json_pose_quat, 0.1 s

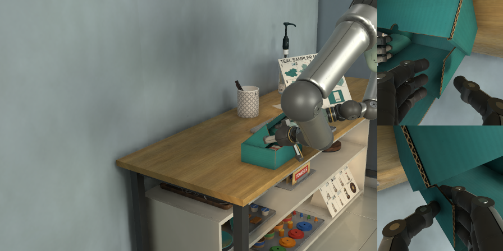R 452 -55 860, 85 45 -27, -37 88 31, 0, tips 0 -8 144, 23 7 147, 0 8 147, -23 7 147. L 411 147 885, 80 -51 -33, 47 86 -19, 35, tips 0 28 145, 23 -24 147, 0 -24 147, -23 -25 147. Base. Camera -379 1564 1473, 61 -73 -32, -78 -63 -4
{"right": {"position": [0.452, -0.055, 0.860], "rotation": [0.554, -0.067, 0.795, 0.239], "gripper": 0.000, "thumb": [0.000, -0.008, 0.144], "index": [0.023, 0.007, 0.147], "middle": [0.000, 0.008, 0.147], "ring": [-0.023, 0.007, 0.147]}, "left": {"position": [0.411, 0.147, 0.885], "rotation": [0.538, 0.147, 0.801, -0.218], "gripper": 0.035, "thumb": [0.000, 0.028, 0.145], "index": [0.023, -0.024, 0.147], "middle": [0.000, -0.024, 0.147], "ring": [-0.023, -0.025, 0.147]}, "base": [0.000, 0.000, 0.000]}

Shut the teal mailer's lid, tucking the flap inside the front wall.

{"right": {"position": [0.453, -0.054, 0.858], "rotation": [0.551, -0.071, 0.796, 0.240], "thumb": [0.000, 0.006, 0.138], "index": [0.023, -0.009, 0.138], "middle": [0.000, -0.003, 0.141], "ring": [-0.023, -0.012, 0.137]}, "left": {"position": [0.404, 0.179, 0.893], "rotation": [0.538, 0.152, 0.800, -0.217], "gripper": 0.056, "thumb": [0.000, 0.040, 0.145], "index": [0.023, -0.036, 0.147], "middle": [0.000, -0.036, 0.147], "ring": [-0.023, -0.037, 0.147]}}
